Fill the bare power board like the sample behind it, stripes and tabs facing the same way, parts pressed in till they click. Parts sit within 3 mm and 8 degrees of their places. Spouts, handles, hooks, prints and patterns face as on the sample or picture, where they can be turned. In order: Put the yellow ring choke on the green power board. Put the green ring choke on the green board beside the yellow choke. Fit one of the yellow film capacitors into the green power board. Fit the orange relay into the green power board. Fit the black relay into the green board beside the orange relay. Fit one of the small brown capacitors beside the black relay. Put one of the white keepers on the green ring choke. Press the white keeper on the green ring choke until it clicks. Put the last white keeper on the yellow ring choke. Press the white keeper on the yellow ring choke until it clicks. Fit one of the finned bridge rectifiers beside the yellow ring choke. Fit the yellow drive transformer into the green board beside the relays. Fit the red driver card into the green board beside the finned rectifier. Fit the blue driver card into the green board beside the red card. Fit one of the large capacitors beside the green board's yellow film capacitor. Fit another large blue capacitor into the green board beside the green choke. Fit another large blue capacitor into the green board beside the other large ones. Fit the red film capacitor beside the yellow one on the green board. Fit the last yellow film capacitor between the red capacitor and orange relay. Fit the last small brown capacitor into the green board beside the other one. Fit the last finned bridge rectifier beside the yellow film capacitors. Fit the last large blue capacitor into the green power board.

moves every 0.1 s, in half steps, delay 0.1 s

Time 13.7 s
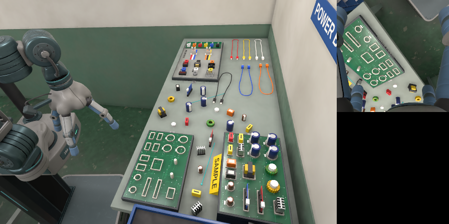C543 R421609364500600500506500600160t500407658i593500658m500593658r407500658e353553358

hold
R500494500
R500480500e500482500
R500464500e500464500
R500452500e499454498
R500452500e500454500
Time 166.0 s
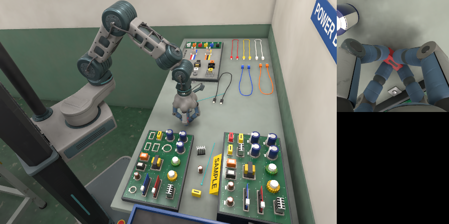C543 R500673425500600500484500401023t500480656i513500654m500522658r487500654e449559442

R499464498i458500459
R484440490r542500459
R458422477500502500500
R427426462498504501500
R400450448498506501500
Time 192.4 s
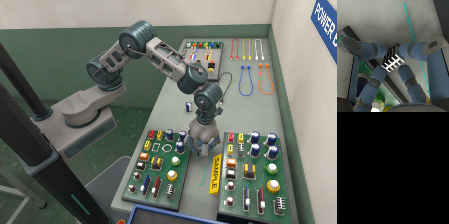C543 R511671381490600500503500400028t500477657i524500658m500524658r475500657e466569416

Rt500501499i494500497m500496498r506500497
Rt500509493i478500487m500483489r522500487
Rt500520484i461500470m500467473r539500470
Rt500527479i452500458m500459463r548500459
R500496500t500525483i453500460m500461466r547500461
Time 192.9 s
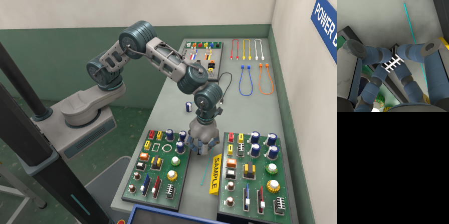C543 R511671381490600500503500400011t500485653i522500657m500515654r478500657e466569416

R500480500t500524484
R497458500500498500500t500523484i453500460m500461466
R488428502500494500500
R473410504500484500500
R449412508499466498500
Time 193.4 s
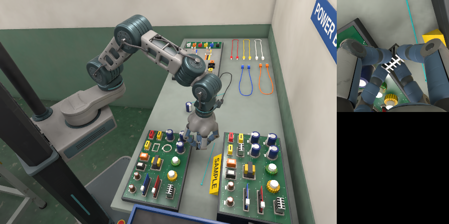C543 R510660381490600499507500400011t500485653i522500657m500515654r478500657e463564417

R428430510499448498500
R421456511502438499500
R424478511502434499500
R428492510502432499500
R428498510500434500500
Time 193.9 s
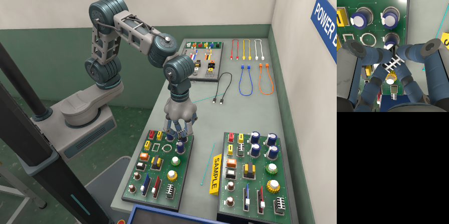C543 R491646384495600495555499416011t500485653i522500657m500515654r478500657e446550427

R430504509502434499500e448486528
R428510510502434499500
R425522510502438499500
R427534508503446500500t500523485i453500459r547500461
R445548506501462502500
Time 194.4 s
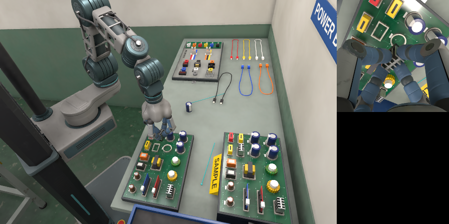C543 R472650387500600495592498461011t500485653i521500657m500515654r478500657e431546434

R465554505501478502500
R484550503501490502500
R494536499
R500518500
hold
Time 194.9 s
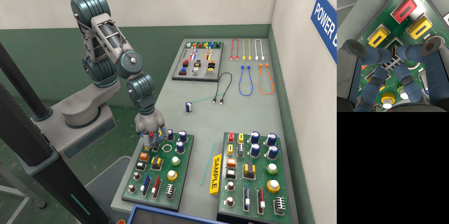C543 R465661387500600496597499475011t500485653i521500657m500515654r478500657e431547431

hold
hold
R500506500497500500500t500522486r547500460
R500512500
R498514501
R500512500
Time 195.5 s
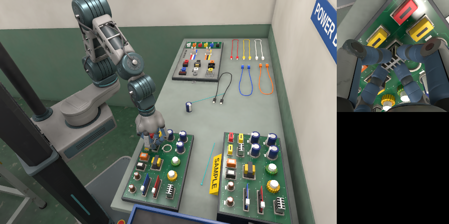C543 R465663387500600495597498475011t500485653i521500657m500515654r478500657e432547430

R500512500
R500512500
R500512500
R500516500
R500520500
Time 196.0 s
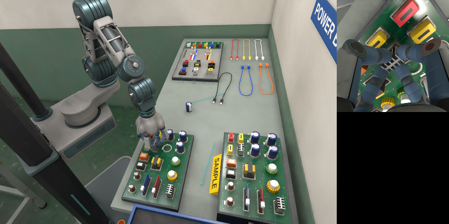C543 R465665387501600495597498475011t500485653i521500657m500515654r478500657e433548429

R500522500t500524483i453500461r546500462
R500522500
hold
R500514500
R500510500
R500504500
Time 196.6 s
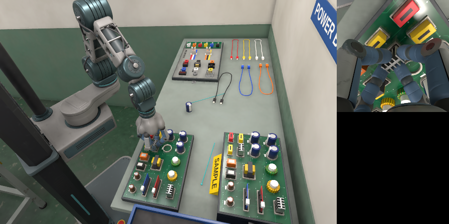C543 R465666387501600495597498475011t500485653i522500657m500515654r478500656e433548429

R500500500
R500500500
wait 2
R500498500t500513492i473500484m500478485r527500484
Rt500501500i499500500m500500499r499500500
R499496498t500498500i502500500m500502500r498500500
R500490500t500496500i504500500m500504500r496500500
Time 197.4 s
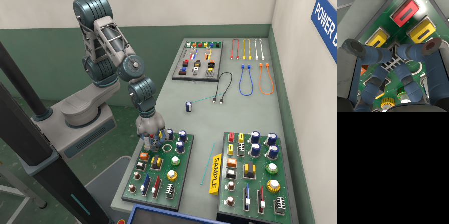C543 R465665388500600495597498475015t500483654i524500657m500517655r476500657e433548429

R503476503t500493501i505500500m500508501r495500500
R507462512t500490503i506500500m500511502r495500500
R525458539i504500500m500509502r497500500
R546462568503498500500t500494502
R559476591t500497501m500503501
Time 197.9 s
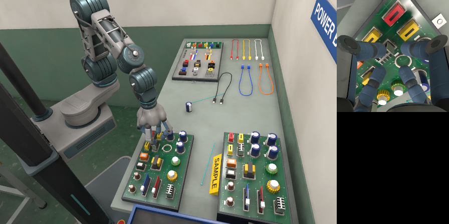C543 R469657393500600495597498475035t500473656i530500657m500528656r471500657e430546434

R565490602t500498501
R566498606503500500500
R566500606504500499500
R568502605504498499500
R568502605504498499500
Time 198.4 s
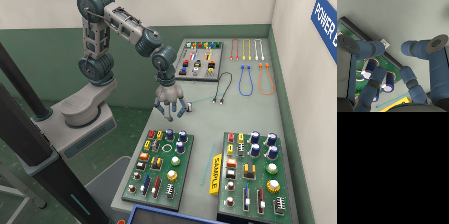C543 R486655420500600497597499476040t500470657i530500657m500529657r471500657e432546444

R563502599
R558502590503500500500
R548508574504498499500
R539518556
R522524533
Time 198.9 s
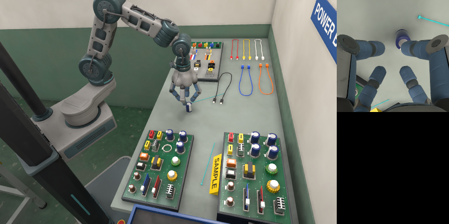C543 R502656444500600499597500477040t500470657i530500657m500529657r471500657e441550451

R510526515
R503516503
R500506500
hold
hold
R497522500500504500500e507514502
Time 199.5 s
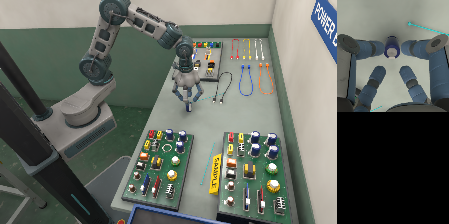C543 R504660447500600500597500477040t500470657i530500657m500529657r471500657e445553452

R497542500500508500500
R497544500
R499532498500502500500
R499518498
R500506500
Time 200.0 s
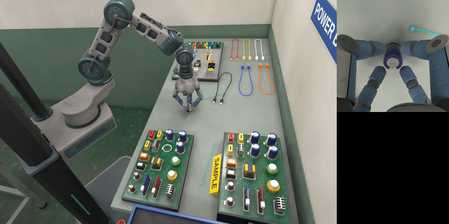C543 R503669447500600500596500474040t500470657i530500657m500529657r471500657e448557452

hold
hold
Rt500505500i495500500m500495500r505500500
Rt500511500i489500500m500489500r511500500
Rt500511500i489500500m500489500
Rt500503499i494500498m500494498r505500498
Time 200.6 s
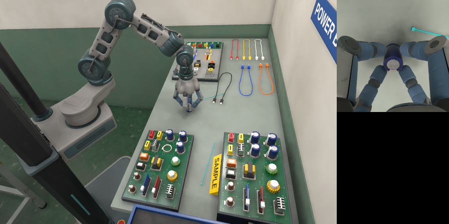C543 R503669447500600500596500473031t500475657i526500657m500525657r475500657e449557452

Rt500511493i481500489m500480489r518500490
Rt500522486i466500477m500465476r534500477
R500496500t500528482i459500470m500459469r540500470
R500476500i460500471
R498452494500504500500t500526484
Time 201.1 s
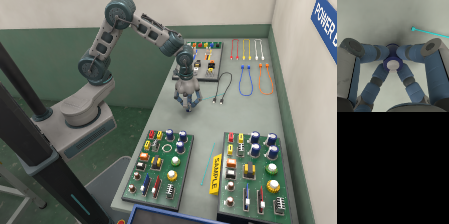C543 R503669447500600500596500474023t500479656i521500656m500521657r479500656e449557452

R489426478500518500500
R482412456500536500500r539500472
R473424439500554500500
R471448430500566500500
R471470430500572500500
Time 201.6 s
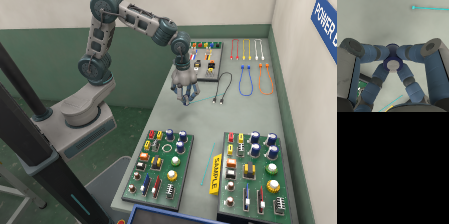C543 R500651439501600500587499451022t500480656i521500656m500521657r479500656e438549450

R472482435500572503500
R475490441500572503500
R476494442500572500500
R476496442499572498500
R477498444498572501500
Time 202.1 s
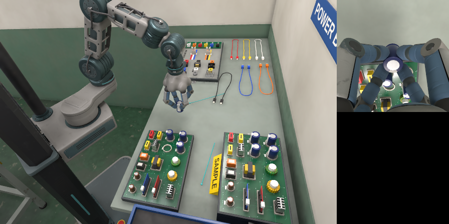C543 R493646422500600500538500407022t500480656i521500656m500521657r479500656e433546445

R478500445498572501500
R477500444500572500500
R476498442500572500500
R475500441498572501500
R473500439498572501500
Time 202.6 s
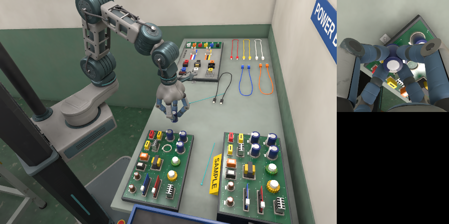C543 R486646407500600499472499404022t500480656i521500656m500521657r479500656e433546440

R474502436499570498500
R471508430499568498500
R471520430500564500500
R478542448498544501500e516516466
R486560470498522501500e519526469
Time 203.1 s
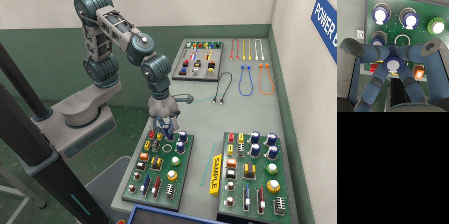C543 R479648389499600499420499440022t500480656i521500656m500521657r479500656e434546432

R495556491500508500500e517522476
R499540498e514512483
R500522500
hold
hold
